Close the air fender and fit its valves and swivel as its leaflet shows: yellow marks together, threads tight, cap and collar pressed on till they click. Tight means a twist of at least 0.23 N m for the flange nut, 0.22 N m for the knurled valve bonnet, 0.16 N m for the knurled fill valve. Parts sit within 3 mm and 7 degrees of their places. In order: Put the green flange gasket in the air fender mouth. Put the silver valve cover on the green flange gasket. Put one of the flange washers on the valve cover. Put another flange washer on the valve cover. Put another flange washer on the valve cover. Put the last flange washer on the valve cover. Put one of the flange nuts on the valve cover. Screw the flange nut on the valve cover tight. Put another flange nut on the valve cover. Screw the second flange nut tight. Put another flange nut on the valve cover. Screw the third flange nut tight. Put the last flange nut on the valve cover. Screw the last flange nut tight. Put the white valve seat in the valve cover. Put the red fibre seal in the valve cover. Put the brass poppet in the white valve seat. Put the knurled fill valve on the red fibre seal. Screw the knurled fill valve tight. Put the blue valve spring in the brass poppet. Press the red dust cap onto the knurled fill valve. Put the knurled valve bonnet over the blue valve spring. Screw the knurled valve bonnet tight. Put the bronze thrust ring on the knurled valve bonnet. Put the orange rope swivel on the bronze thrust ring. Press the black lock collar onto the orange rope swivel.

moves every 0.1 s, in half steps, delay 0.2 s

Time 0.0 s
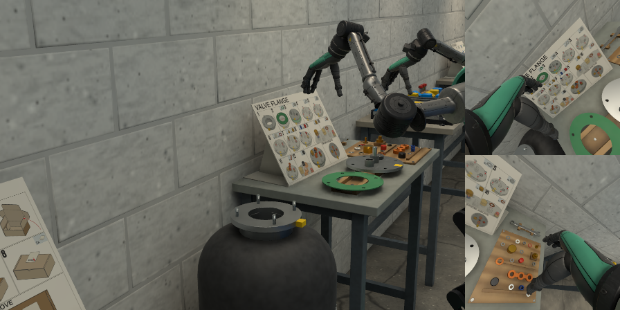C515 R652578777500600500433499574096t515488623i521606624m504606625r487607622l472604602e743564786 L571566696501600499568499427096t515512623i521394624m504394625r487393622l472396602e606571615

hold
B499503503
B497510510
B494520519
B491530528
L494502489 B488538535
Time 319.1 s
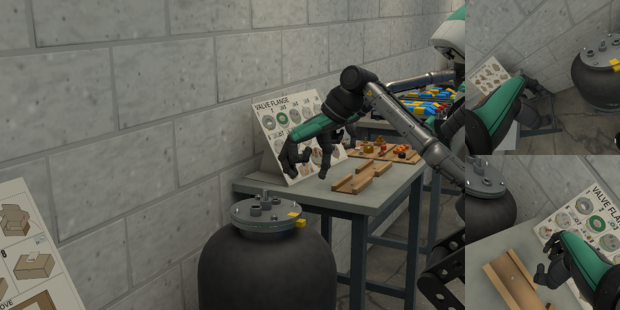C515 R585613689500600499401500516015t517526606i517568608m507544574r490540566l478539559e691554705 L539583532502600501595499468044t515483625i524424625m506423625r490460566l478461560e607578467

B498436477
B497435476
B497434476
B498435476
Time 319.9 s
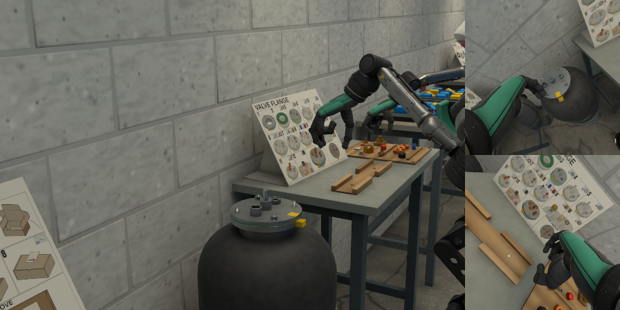C515 R630613743500600499404500529015t517526606i517568608m507544574r490540566l478539559e737554744 L563583594501600500590499456044t515483625i524424625m506423625r490460566l478461560e621578519

B498444480
B498448481
B498452482
B499456484
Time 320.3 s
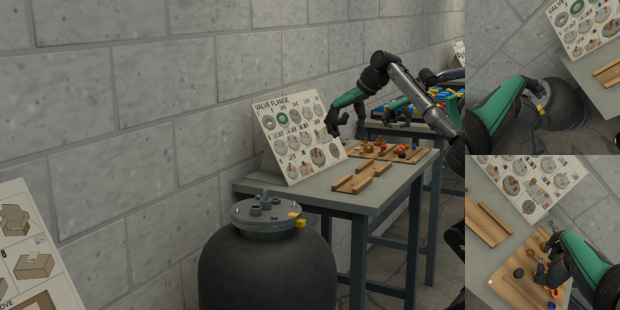C515 R652613766499600499406500535015t517526606i517568608m507544574r490540566l478539559e760554760 L576583620502600500587499450044t515483625i524424625m506423625r490460566l478461560e630578543

B499461486
B499466487
B499470489
B500475491
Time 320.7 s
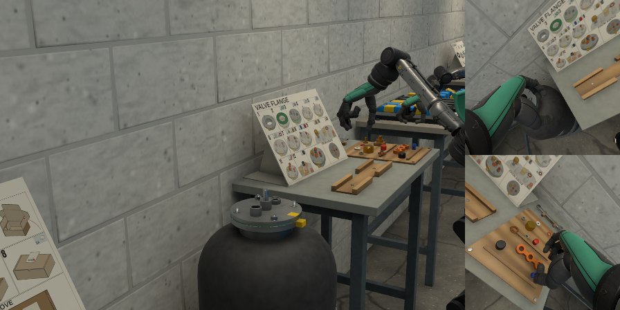C515 R671613782499600499408500539015t517526606i517568608m507544574r490540566l478539559e778554771 L588583640501600500584499446044t515483625i524424625m506423625r490460566l478461560e638578560

B500481493
B500487495
B500493498
hold
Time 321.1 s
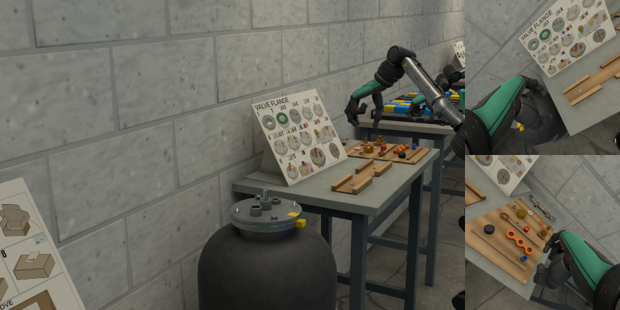C515 R682613791499600499409500542015t517526606i517568608m507544574r490540566l478539559e788554777 L595583652501600500583499444044t515483625i524424625m506423625r490460566l478461560e643578570

hold
hold
hold
hold
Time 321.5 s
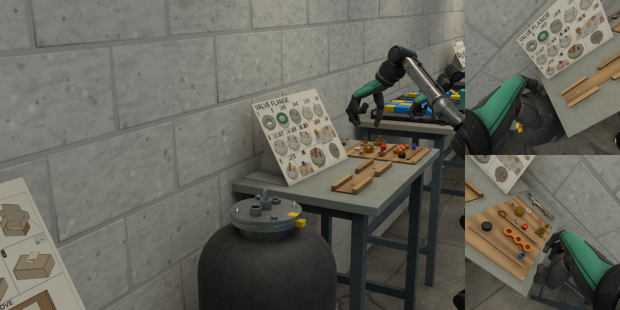C515 R683613792499600499409500542015t517526606i517568608m507544574r490540566l478539559e790554778 L596583653502600500582499443044t515483625i524424625m506423625r490460566l478461560e644578572

R479506494
R454510485
R425518477
R407522475
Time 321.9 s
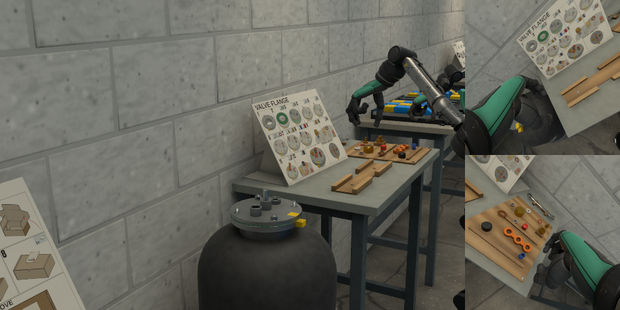C515 R682613792499600499409500542015t517526606i517568608m507544574r490540566l478539559e788554779 L596583653501600500582499443044t515483625i524424625m506423625r490460566l478461560e644578572

R396526471
R394526469502502500500e382478511
R393526466
R390526468
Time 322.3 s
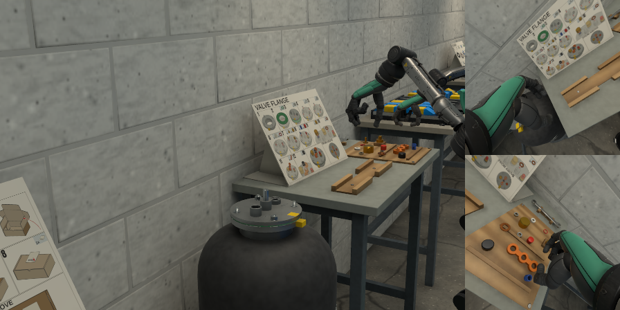C515 R664617787500600499409501542015t517526606i517568608m507544574r490540566l478539559e769549784 L596583653501600500583499444044t515483625i524424625m506423625r490460566l478461560e644578572

R388526468
R392526468
R400524472
R413520475502502502500
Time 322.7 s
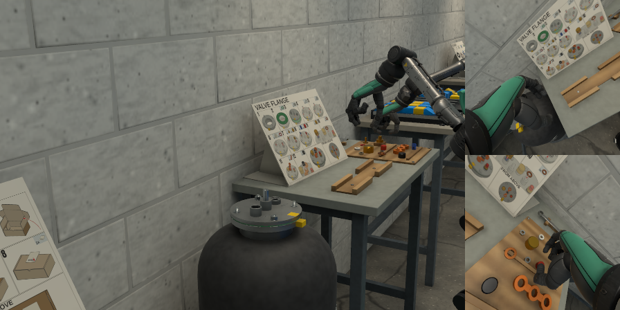C515 R641623781501600499409501543015t517526606i517568608m507544574r490540566l478539559e743548783 L596583653501600500583499444044t515483625i524424625m506423625r490460566l478461560e643578572

R438514482
R462508488
R480504496502500502500
R490502500
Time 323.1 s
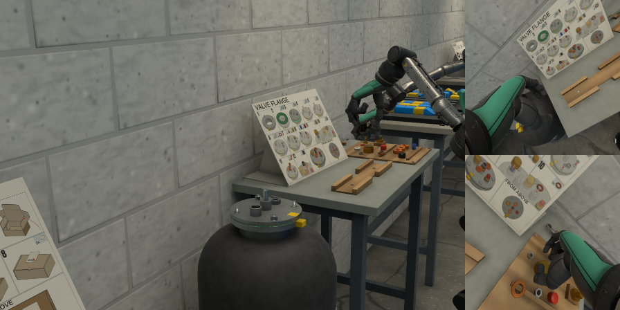C515 R623628776501600499410501543015t517526606i517568608m507544574r490540566l478539559e725552778 L596583653502600500583499444044t515483625i524424625m506423625r490460566l478461560e643578572

R496502501
R496500501
R498500500
hold
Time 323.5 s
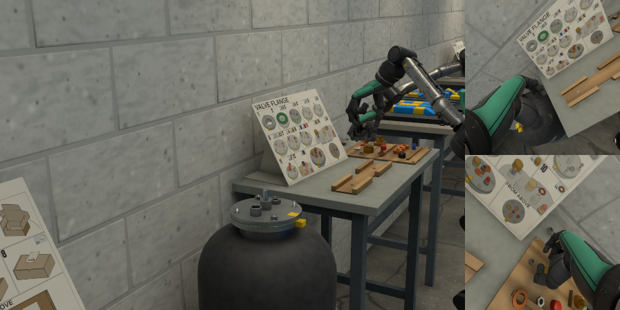C515 R620628775500600500410500543015t517526606i517568608m507544574r490540566l478539559e723553777 L596583653502600500582499443044t515483625i524424625m506423625r490460566l478461560e643578572

hold
hold
R500516500
R500534500
R500548498
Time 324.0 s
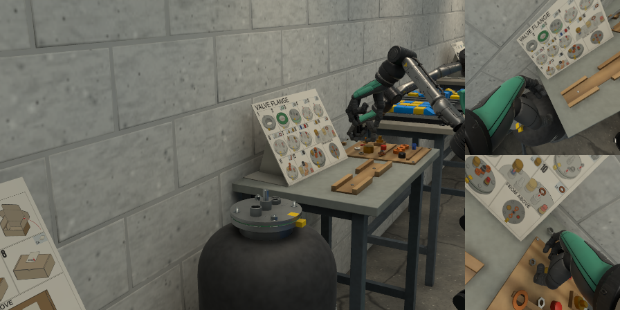C515 R620628775500600500410500543015t517526606i517568608m507544574r490540566l478539559e722553777 L596583653502600500582499443044t515483625i524424625m506423625r490460566l478461560e643578572

R500548498e489516494
R500538498
R500524500
R500514500
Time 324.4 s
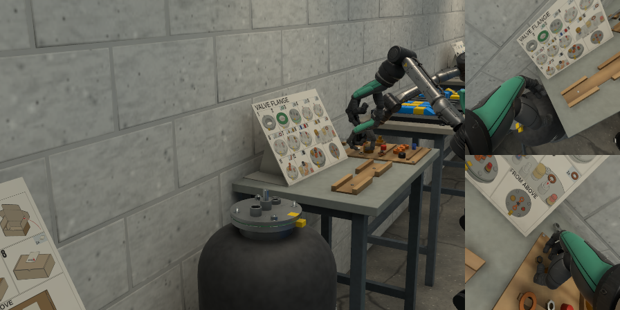C515 R620638775500600500410500543015t517526606i517568608m507544574r490540566l478539559e721557776 L596583653502600500583499444044t515483625i524424625m506423625r490460566l478461560e644578572

hold
hold
hold
Rt501503500i500497500
Rt501505500i501495500
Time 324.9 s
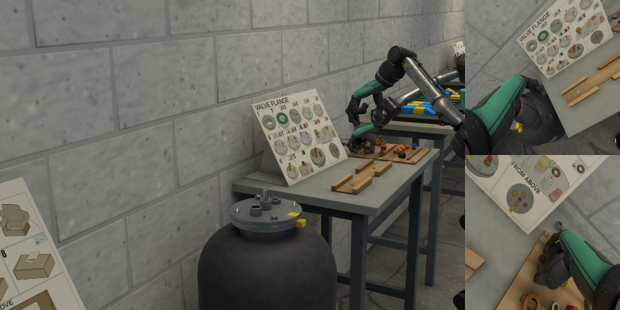C515 R620640775500600500410500543015t517526606i517568608m507544574r490540566l478539559e720559775 L596583653502600500582499444044t515483625i524424625m506423625r490460566l478461560e644577572

hold
Ri500495500
Rt500502500i500495500
Ri500495500
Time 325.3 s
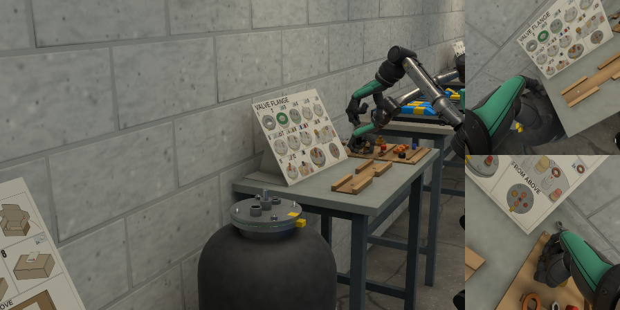C515 R620640775500600500410500543008t518530606i518563608m507544574r490540566l478539559e720559775 L596583653502600500582499444044t515483625i524424625m506423625r490460566l478461560e644577572

Ri500499500
Rt500500499i500498499m500500499
Rt501503498i501497498m500500497r500500498l501501498
Rt501505498i501494497r500500497
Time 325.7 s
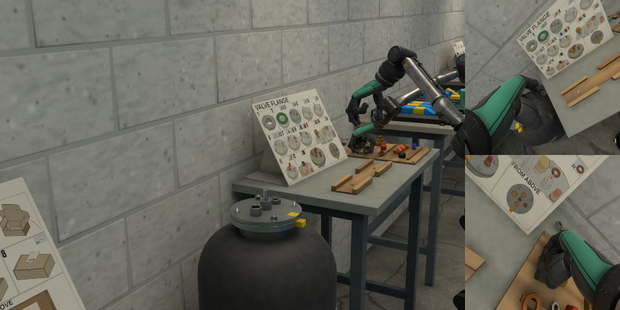C515 R620640775500600500410500543006t517531607i518560608m507544574r490540566l478539559e720559775 L596583653502600500582499443044t515483625i524424625m506423625r490460566l478461560e644577572

Ri501495497m500500497l501501497
Rt500506497i501493497m500500497r500500497
R500498500t500506497m500500497r500500497l501500498
R500488500m500500497l500500498
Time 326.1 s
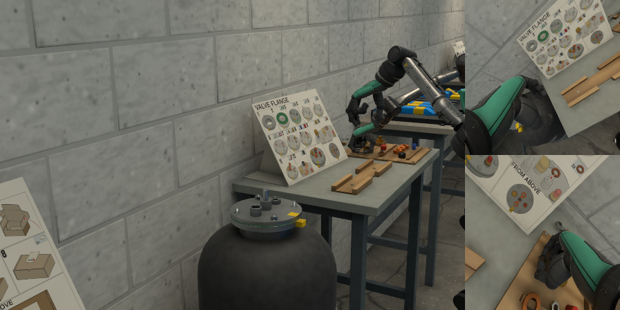C515 R620640775500600500410500543005t518532606i518560608m507544571r490540563l479540557e720558775 L596583653502600500582499443044t515483625i524424625m506423625r490460566l478461560e644577572

R502474500m500500497r500500497l500500498
R502452500
R508438500m500500497r500501497l500501498
R538436505
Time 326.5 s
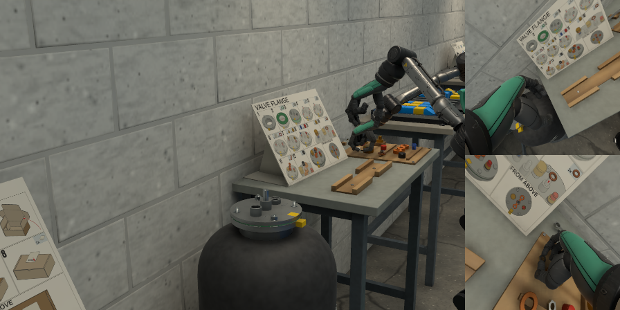C515 R620637775500600500410500543005t518532607i518560608m507544567r490540560l479540554e720557776 L596583653502600500582499443044t515483625i524424625m506423625r490460566l478461560e644577572

R571444514m500500497r500501498l500501498
R596456521
R606468521500498500500
R610474520m500501499r499501499l500501499
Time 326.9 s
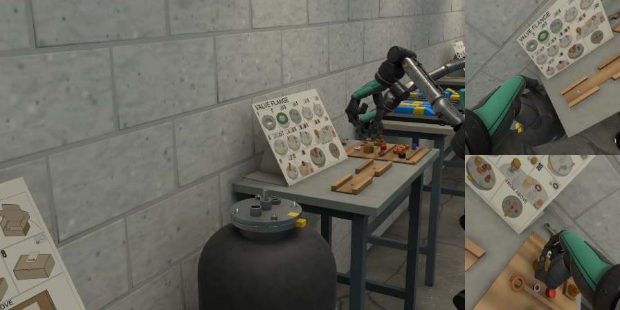C515 R629624777499600501410499543005t518532607i518560608m507544564r490541557l478541552e729550779 L596583653502600500582499443044t515483625i524424625m506423625r490460566l478461560e644577572

R608474520498498498500
R608474520
R608476520r500501499e617496497
R604476519
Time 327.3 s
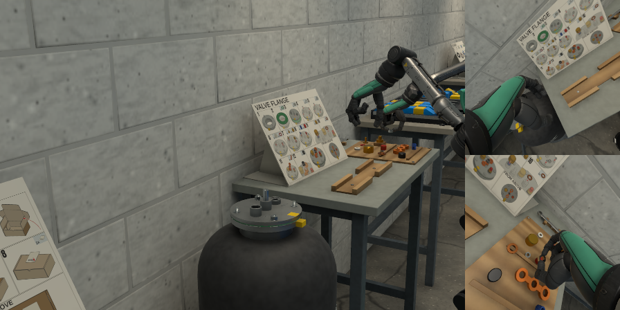C515 R652619780499600501409499542005t518532607i518560608m507545563r490542556l478542551e752547784 L596583653502600500582499443044t515483625i524424625m506423625r490460566l478461560e644577572

R597478517
R579480514500498498500
R557488509
R532494504
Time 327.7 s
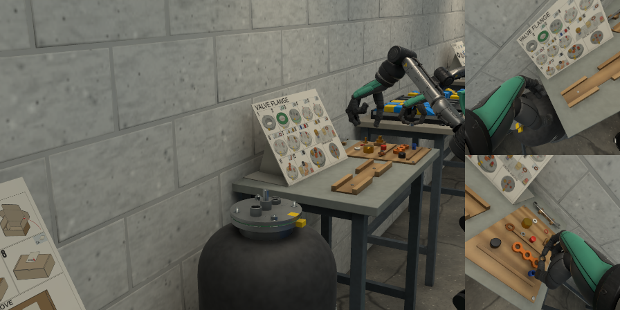C515 R672614784499600500409499542005t518532607i518560608m507545563r490543556l478542551e776549782 L596583653502600500582499443044t515483625i524424625m506423625r490460566l478461560e643578572

hold
hold
hold
hold
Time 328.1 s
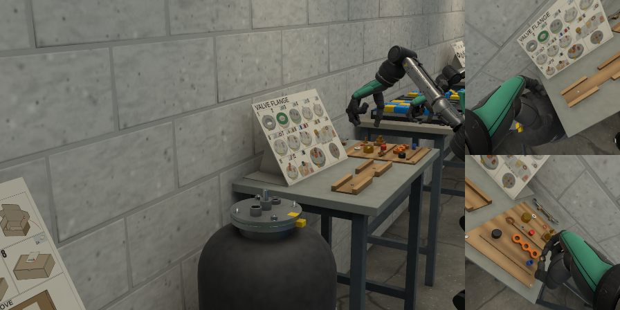C515 R678613784499600501409499541005t518532607i518560608m507545563r490543556l478542551e785552780 L596583653502600500582499443044t515483625i524424625m506423625r490460566l478461560e643578572

B500502501
B500507503
B501513505
B501519507
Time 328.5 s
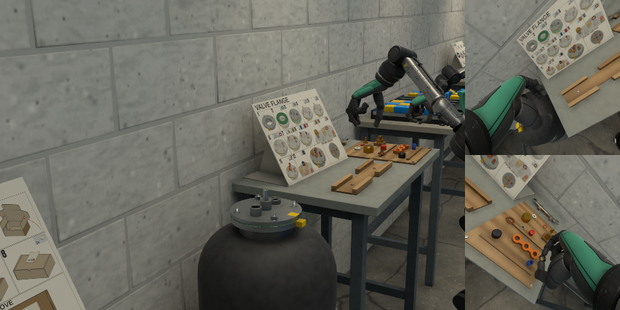C515 R678613784499600500409499541005t518532607i518560608m507545563r490543556l478542551e784552780 L596583653501600500583499444044t515483625i524424625m506423625r490460566l478461560e643578572

B501524509
B501529511
B501534512
B501539514
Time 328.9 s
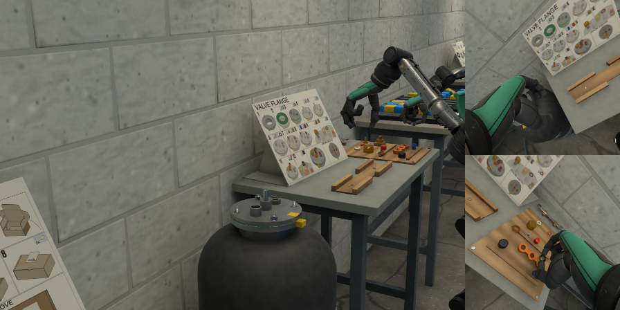C515 R669613777500600501408499539005t518532607i518560608m507545563r490543556l478542551e777552776 L590583644501600500584499445044t515483625i524424625m506423625r490460566l478461560e640578565

B501543516
B502547518
B502551519
B502555521
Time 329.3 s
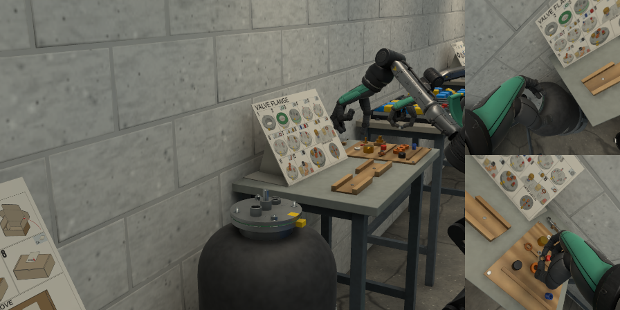C515 R652613763499600500406499535005t518532607i518560608m507545563r490543556l478542551e761552767 L579583627501600500586499449044t515483625i524424625m506423625r490460566l478461560e633578551

B501558522
B501561523
B501563523
B502565524
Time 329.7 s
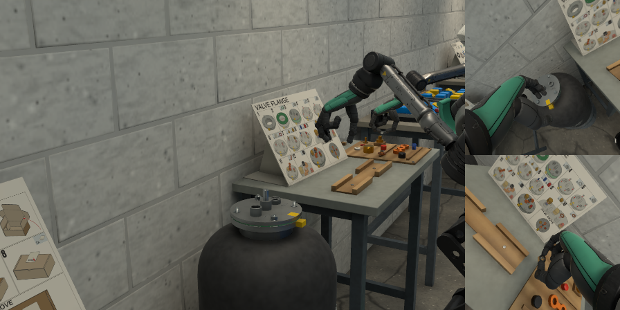C515 R630613742500600500404499529005t518532607i518560608m507545563r490543556l478542551e739552753 L565583602502600500589499454044t515483625i524424625m506423625r490460566l478461560e624578530

B502566525
B502567525
B501567525
B501567525
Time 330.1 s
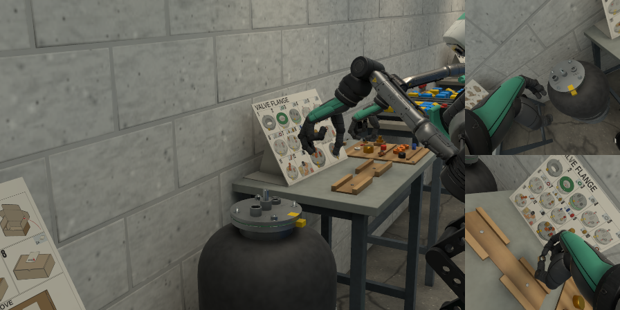C515 R605613716500600500403499523005t518532607i518560608m507545563r490543556l478542551e714552735 L551583571502600500592499461044t515483625i524424625m506423625r490460566l478461560e614578504

B501566525
B502565524
R500500502 B502564524
B502562523
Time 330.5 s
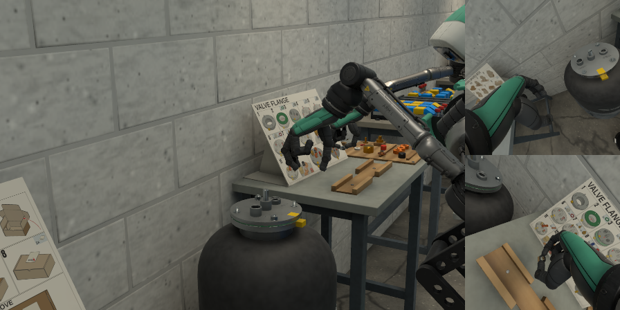C515 R583613687499600501401499516005t518532607i518560608m507545563r490543556l478542551e690552714 L539583539501600501595499467044t515483625i524424625m506423625r490460566l478461560e607578477

B501560522
B501557521
B501554521
B502550519
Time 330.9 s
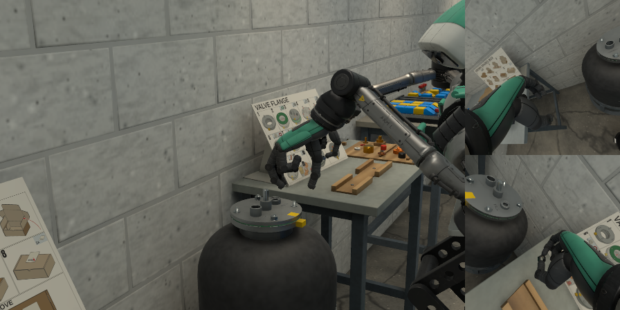C515 R563613660500600500400500509005t518532607i518560608m507545563r490543556l478542551e668552693 L529583509502600501596499474044t515483625i524424625m506423625r490460566l478461560e601578451

B502546517
B501542515
B501537514
B501532512
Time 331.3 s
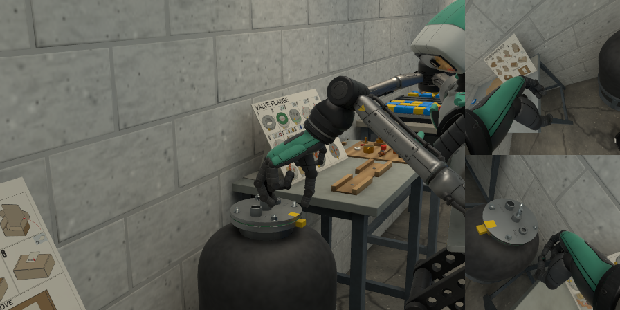C515 R549613637500600501400500504005t518532607i518560608m507545563r490543556l478542551e652552675 L523583484502600501598499479044t515483625i524424625m506423625r490460566l478461560e598578430

B501527511
B501522508
B501517506
B500511504
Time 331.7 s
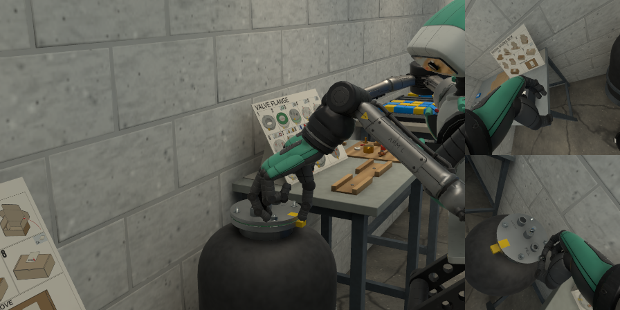C515 R541613622499600501400499500005t518532607i518560608m507545563r490543556l478542551e642552663 L521583468501600501598499482044t515483625i524424625m506423625r490460566l478461560e597578415

B500506503
hold
hold
R500500502498500500500
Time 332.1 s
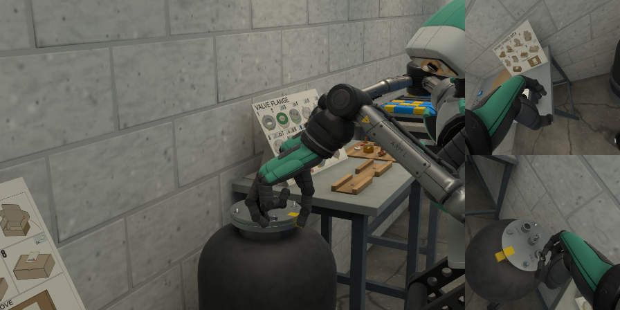C515 R539613617499600501400499499005t518532607i518560608m507545563r490543556l478542551e638552658 L520583463501600501599499483044t515483625i524424625m506423625r490460566l478461560e597578410

hold
hold
hold
hold
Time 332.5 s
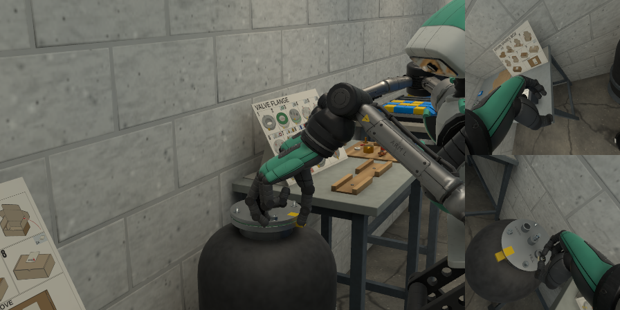C515 R539613617500600500400500499005t518532607i518560608m507545563r490543556l478542551e638552658 L520583464501600501599499483044t515483625i524424625m506423625r490460566l478461560e597578410

R500522500
R500544498e493522503 Le500502500
R502560498
R502562500
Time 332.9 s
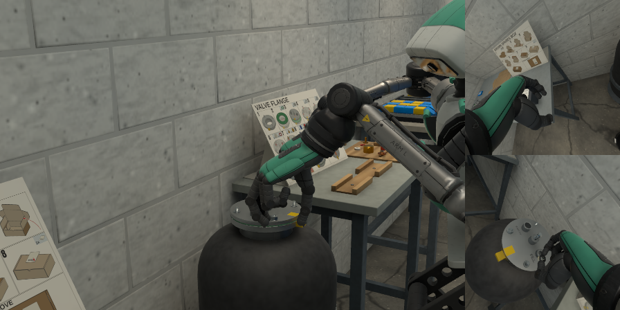C515 R539616617500600500400500499005t518532607i518560608m507545563r490543556l478542551e637552658 L520583464501600501599499483044t515483625i524424625m506423625r490460566l478461560e597578410

R502550500
R500532498
R500516498
R500508500
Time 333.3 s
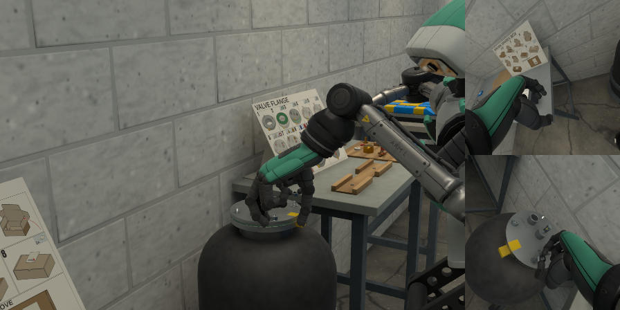C515 R539627617500600500400500499005t518532607i518560608m507545563r490543556l478542551e636556659 L520583464501600501599499483044t515483625i524424625m506423625r490460566l478461560e597579410

R500504500
R500504500
R500502500500498500500
hold
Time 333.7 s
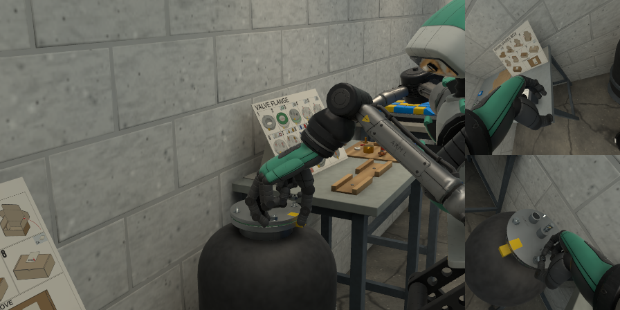C515 R539629617499600500400499499005t518532607i518560608m507545563r490543556l478542551e635557659 L520583464501600501599499483044t515483625i524424625m506423625r490460566l478461560e597579410

hold
R500506500
R500512498500502500500
R500514498
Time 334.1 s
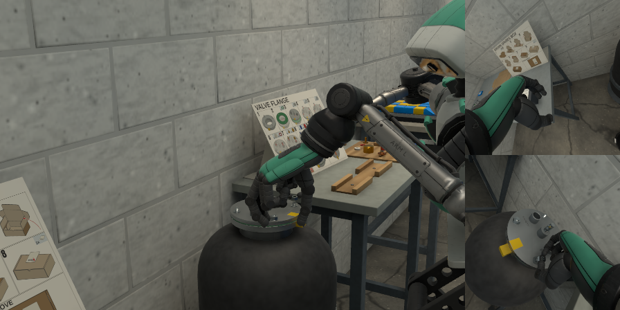C515 R539629617499600500400499498005t518532607i518560608m507545563r490543556l478542551e635557659 L520583464501600501599499483044t515483625i524424625m506423625r490460566l478461560e597579410

R500512500e496512499
Re500514500
R502504500
R502502500t501505497
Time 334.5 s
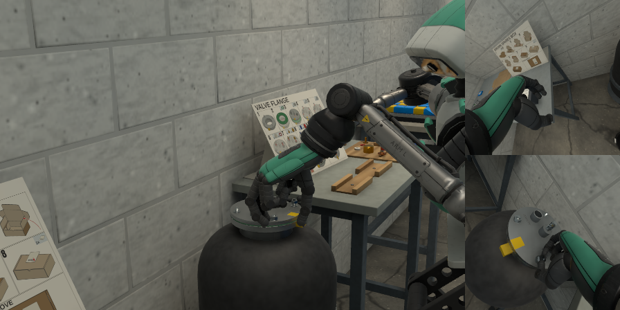C515 R539632617500600500400500499005t518532606i518560608m507545563r490543556l478542551e634558659 L520583464501600501599499483044t515483625i524424625m506423625r490460566l478461560e597579410

hold
R502502500500506498500
R504502499502542498500e484514499
R504502499502582498500
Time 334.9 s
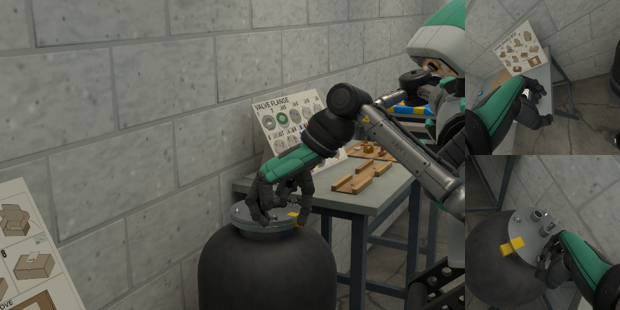C515 R539631617499600500400499499005t518533606i518560608m507545563r490543556l478542551e634559659 L520583464501600501599499483044t515483625i524424625m506423625r490460566l478461560e597578410

R504502499500606500500
R502500498500612500500e407494477
R502500498502614500500
R502500498502614500500e391494454
